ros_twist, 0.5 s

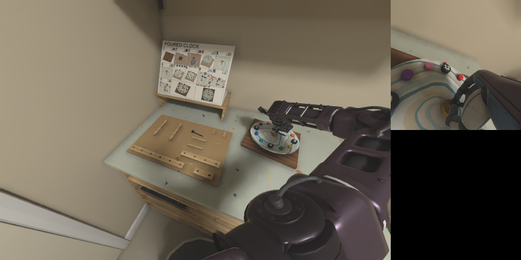R 281 -651 65, 0 -4 -100, -16 -99 4, 4, tips 14 27 90, 15 50 91, 5 38 53, -9 36 47, -18 35 42. Base. Head -34 44. Camera 118 -50 532, 60 -40 -69, -56 -83 0

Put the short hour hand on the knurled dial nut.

twist: {linear: {x: 0.000, y: 0.002, z: -0.005}, angular: {x: 0.01, y: 0.01, z: 0.00}}
gripper: {position: 0.000}
thumb: {thumb_x: 0.000, thumb_y: 0.000, thumb_z: 0.000}
index: {index_x: 0.000, index_y: 0.000, index_z: 0.000}
middle: {middle_x: 0.000, middle_y: 0.000, middle_z: 0.000}
ring: {ring_x: 0.000, ring_y: 0.000, ring_z: 0.000}
little: {little_x: 0.000, little_y: 0.000, little_z: 0.000}
cmd_vel: {linear: {x: 0.000, y: 0.000}, angular: {z: 0.000}}
head: {pan: 0.00, tilt: 0.00}
